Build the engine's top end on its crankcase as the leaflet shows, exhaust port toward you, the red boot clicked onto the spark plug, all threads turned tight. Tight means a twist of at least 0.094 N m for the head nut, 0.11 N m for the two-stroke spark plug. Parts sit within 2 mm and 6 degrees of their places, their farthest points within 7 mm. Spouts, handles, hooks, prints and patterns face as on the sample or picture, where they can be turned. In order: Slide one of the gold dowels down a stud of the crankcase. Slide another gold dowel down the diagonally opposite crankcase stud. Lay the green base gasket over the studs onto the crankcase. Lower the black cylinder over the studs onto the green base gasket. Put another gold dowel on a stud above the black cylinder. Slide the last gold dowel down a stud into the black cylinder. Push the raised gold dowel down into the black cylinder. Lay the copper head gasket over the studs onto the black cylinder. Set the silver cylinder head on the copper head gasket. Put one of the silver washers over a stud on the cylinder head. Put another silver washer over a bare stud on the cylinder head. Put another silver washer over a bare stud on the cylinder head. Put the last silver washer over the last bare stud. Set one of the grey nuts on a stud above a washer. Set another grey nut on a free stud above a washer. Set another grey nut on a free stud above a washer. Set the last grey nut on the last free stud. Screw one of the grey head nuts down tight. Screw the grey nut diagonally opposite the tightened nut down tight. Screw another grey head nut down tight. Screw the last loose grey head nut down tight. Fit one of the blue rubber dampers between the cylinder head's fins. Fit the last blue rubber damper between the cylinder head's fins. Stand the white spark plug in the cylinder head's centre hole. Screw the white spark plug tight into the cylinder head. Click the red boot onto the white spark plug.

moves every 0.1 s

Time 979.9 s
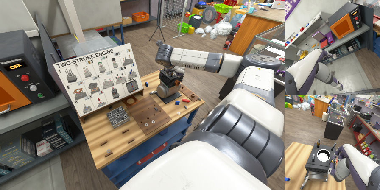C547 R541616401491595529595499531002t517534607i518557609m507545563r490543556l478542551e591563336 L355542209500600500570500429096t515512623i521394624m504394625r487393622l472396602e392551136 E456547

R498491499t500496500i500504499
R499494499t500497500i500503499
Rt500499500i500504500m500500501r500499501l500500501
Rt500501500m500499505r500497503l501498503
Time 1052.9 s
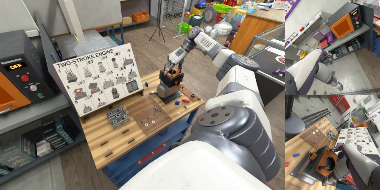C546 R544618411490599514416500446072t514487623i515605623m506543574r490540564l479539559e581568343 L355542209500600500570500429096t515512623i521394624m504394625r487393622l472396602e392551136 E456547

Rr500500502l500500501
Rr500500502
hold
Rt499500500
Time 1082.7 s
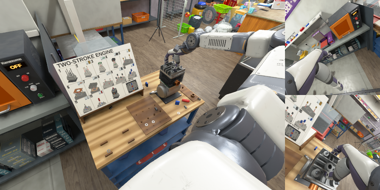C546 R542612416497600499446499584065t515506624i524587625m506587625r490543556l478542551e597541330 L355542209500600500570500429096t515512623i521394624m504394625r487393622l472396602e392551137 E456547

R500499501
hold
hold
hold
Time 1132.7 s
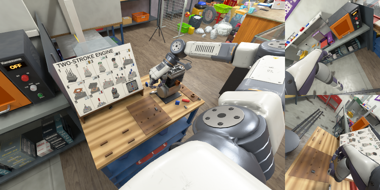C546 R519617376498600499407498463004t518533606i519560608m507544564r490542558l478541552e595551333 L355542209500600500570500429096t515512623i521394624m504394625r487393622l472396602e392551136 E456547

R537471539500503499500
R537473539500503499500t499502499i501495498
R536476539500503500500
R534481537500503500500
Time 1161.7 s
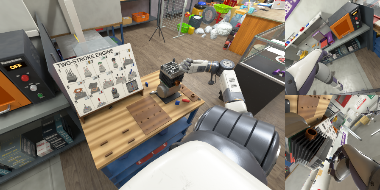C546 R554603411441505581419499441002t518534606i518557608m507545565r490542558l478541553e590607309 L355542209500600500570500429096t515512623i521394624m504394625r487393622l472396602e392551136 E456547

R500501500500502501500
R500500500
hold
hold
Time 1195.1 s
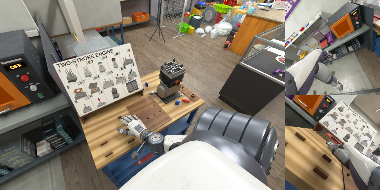C547 R480667338467587536441451564022t569587587i523623615m505626623r486621616l456602601e589615294 L355542209500600500570500429096t515512623i521394624m504394625r487393622l472396602e392551136 E456547

R500469500e508486517
R500466500e508485519
R500470500e506487516
R500478500e504491510
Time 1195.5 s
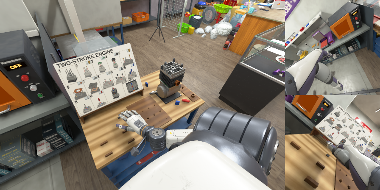C547 R480655338467587536441451564022t569587587i523623615m505626623r486621616l456602601e592610300 L355542209500600500570500429096t515512623i521394624m504394625r487393622l472396602e392551136 E456547

R500485501e503494507
R500493500e501497503
Re501499501
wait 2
Rt502498502i499500500m500498501
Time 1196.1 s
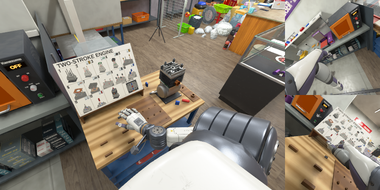C547 R480653338467587536441451564022t569587587i523623615m505626623r486621616l456602601e593608302 L355542209500600500570500429096t515512623i521394624m504394625r487393622l472396602e392551136 E456547

Rt506481512i497495502m499479505r500491504l501498500
Rt496449530i495489506m499444497r500462504l506479505
Rt466422535i494485507m500427469r503427480l517449493
Rt444424523i495488505m502445449r504434452l520445470
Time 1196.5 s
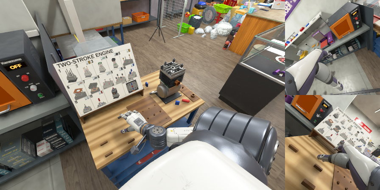C546 R480653338467587536441451564043t555525623i517610622m505556607r490559609l471562602e593608302 L355542209500600500570500429096t515512623i521394624m504394625r487393622l472396602e392551136 E456547

Rt455451508m502475460r500464448l512463456
Rt474478498i499498501m501495483r500494472l507489467
Rt490490497m500499494r501499491l503499486
Rm500500496r501500498l501500498
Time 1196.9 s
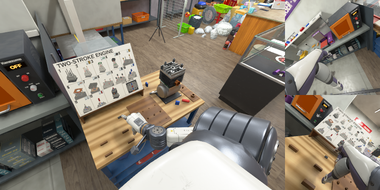C546 R480653338467587536441451564070t516490624i515605624m506544577r489540568l478539561e593608302 L355542209500600500570500429096t515512623i521394624m504394625r487393622l472396602e392551136 E456547

Rr501500498l501500498
R498500503499500499500t499514501i500489502r500500498
R495501508496500497500t500517499i500483500
R488503517492501493500t500515497i500485497
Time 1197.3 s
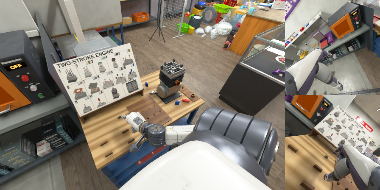C546 R479653340469589533440455566049t515503623i515591625m506544575r490540566l479539560e592608304 L355542209500600500570500429096t515512623i521394624m504394625r487393622l472396602e392551137 E456547

R481505528487501488500t500510490i500488488
R474508537483502485500t501511485i501488484
R471511541481502483500t501510486i501490487
R472513537482502484500t501512492i501490494
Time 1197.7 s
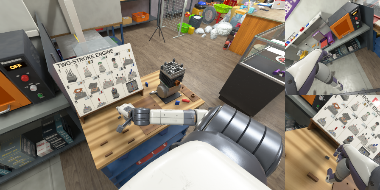C547 R470657352489598514435482574028t517517608i516576608m506543575r490540566l479539560e577609320 L355542209500600500570500429096t515512623i521394624m504394625r487393622l472396602e392551136 E456547

R476514529484501487500t501510497i501491499
R482516520489501491500t500505499i500495500
R489519512494501495500t500501500i501496500
R495519506497501498500i500498500
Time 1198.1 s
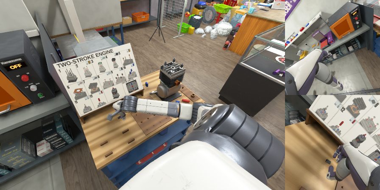C547 R464664359500600500435500576017t517523607i517568608m506543575r490540566l479539560e563612327 L355542209500600500570500429096t515512623i521394624m504394625r487393622l472396602e392551136 E456547

R498516502
R499510501t500502500
R500505500t500502499i500497499m500500499
Rt500503500i500499500
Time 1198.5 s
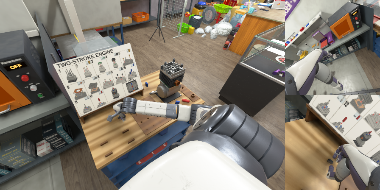C546 R464667360500600500435500576015t517525606i517566608m506543574r490540566l479539560e561613326 L355542209500600500570500429096t515512623i521394624m504394625r487393622l472396602e392551136 E456547

Rt500503499i500497499
Rt501502500i500501500
Rm500500501
hold
hold
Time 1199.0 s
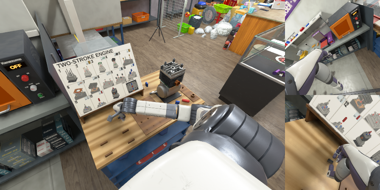C546 R464667360500600500435500576013t518527606i517567608m506543574r490540566l479539560e562613326 L355542209500600500570500429096t515512623i521394624m504394625r487393622l472396602e392551136 E456547

R499503501
R498507502500499501500
R498510503
R499511502
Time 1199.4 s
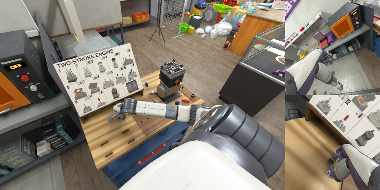C546 R463670360499600500435500576013t518527606i517567608m506543575r490540566l479539560e561614326 L355542209500600500570500429096t515512623i521394624m504394625r487393622l472396602e392551136 E456547

R499509501
R500507500
R500504500
hold
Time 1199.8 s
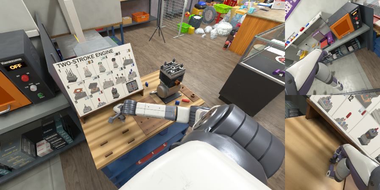C546 R463672361499600500435500576013t518527606i517567607m506543575r490540566l479539560e561615325 L355542209500600500570500429096t515512623i521394624m504394625r487393622l472396602e392551136 E456547

hold
R500501500499500500500t500505500i501495500
hold
hold
Ri500496500
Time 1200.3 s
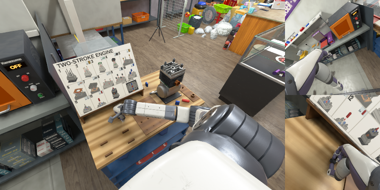C546 R463672361499600499435500576006t518532606i518562607m506543575r490540566l479539560e560614325 L355542209500600500570500429096t515512623i521394624m504394625r487393622l472396602e392551136 E456547

Rt500501500i500496501
Rt500502500i500496501
Rt500499500i499500500
Rt500501498i500498498m500500498r500500499l500500499
Rt500502498m500500497r500500497l501500497
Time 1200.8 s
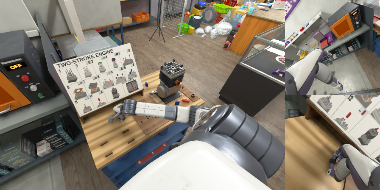C546 R463672361499600499435500576005t518532606i518560607m506543574r490540566l479539559e560614325 L355542209500600500570500429096t515512623i521394624m504394625r487393622l472396602e392551136 E456547

Rt500504499i500497499m500500497
Rm500500497r500500497l501501497
Rm500500497r500500497
Ri501496499m500500497l500500498
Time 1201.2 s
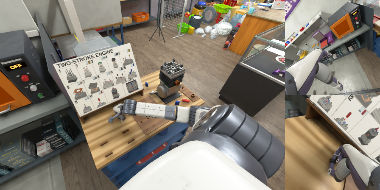C546 R463672361499600499435500576003t517533606i518559607m506544570r490540562l479540556e560614325 L355542209500600500570500429096t515512623i521394624m504394625r487393622l472396602e392551136 E456547

Rm500500497r500500497l500500498
R500499500t501505498i501494498m500500497l500500498
R500497500t501507497i501493497m500500497r500501498l500501498
R500495500m500500497r500501498l500501498
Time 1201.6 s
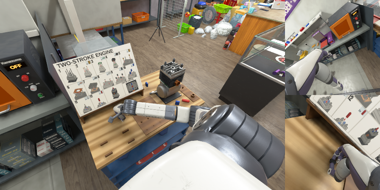C546 R463672360499600499435500576002t518533606i519558607m506544567r490540559l479540554e561614325 L355542209500600500570500429096t515512623i521394624m504394625r487393622l472396602e392551136 E456547

R500492501t501508496
R500491500i501494498m500501498r500501498l500501499
R500492500l500501499
R500495500m500501499r500501499
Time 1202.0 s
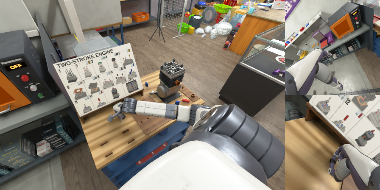C546 R463669360499600499435500576002t518534606i519558607m506544563r490541557l478541552e561614326 L355542209500600500570500429096t515512623i521394624m504394625r487393622l472396602e392551136 E456547

hold
Ri501493497r500502499
hold
hold
R500495500
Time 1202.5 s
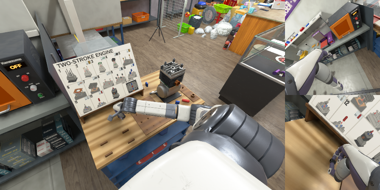C546 R463669361499600499435500576002t518534606i518557607m506545563r490543556l478542551e561613326 L355542209500600500570500429096t515512623i521394624m504394625r487393622l472396602e392551136 E456547

R501490500501500499500
R507484502503500497500
R515482504506499494500
R525477509509499490500
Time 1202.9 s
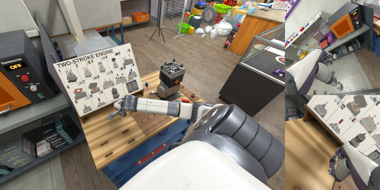C546 R467663362504600504434499575002t518534606i518557607m506545563r490543556l478542551e563611327 L355542209500600500570500429096t515512623i521394624m504394625r487393622l472396602e392551136 E456547

R532472512512499486500
R537468516514499484500
R538466518515499483500
R539465519516499483500
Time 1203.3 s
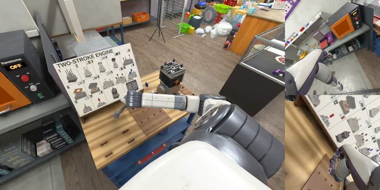C546 R481650369524594523433499574002t518534606i518557607m506545563r490543556l478542551e569604332 L355542209500600500570500429096t515512623i521394624m504394625r487393622l472396602e392551136 E456547

R539466520516499482500
R539466520516499482500
R539466521516500482500
R538466520516500483500
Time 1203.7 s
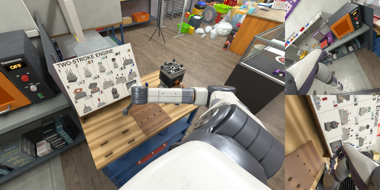C546 R497636377544580542432498574002t518534606i518557607m506545563r490543556l478542551e575594335 L355542209500600500570500429096t515512623i521394624m504394625r487393622l472396602e392551136 E456547

R539466520516499483500
R539467520516499483500e519467505
R540467521516499483500
R540467522517500483500
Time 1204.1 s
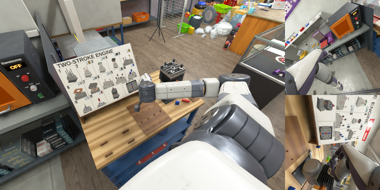C546 R511624385557560556431498572002t518534606i518557607m506545563r490543556l478542551e582582337 L355543209500600500570500429096t515512623i521394624m504394625r487393622l472396602e392551136 E456547

R540468521516499483500
R540468521516499483500
R541468521517499483500
R539471521516499484500
